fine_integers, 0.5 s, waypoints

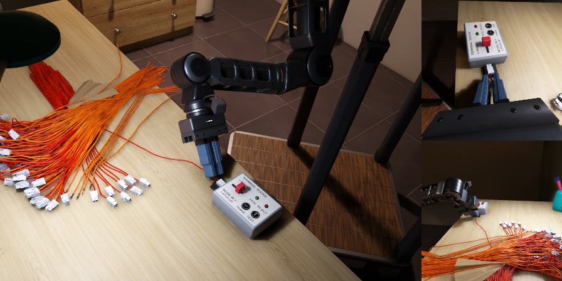R 404 570 25, -40 60 -69, 69 69 21, 12. Camera 388 1179 697, 4 -72 -69, -98 -15 10
40448,57035,2544,-8207,-22793,-6221,1185

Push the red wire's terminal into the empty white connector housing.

40604,57073,2229,-6567,-22709,-5733,1185
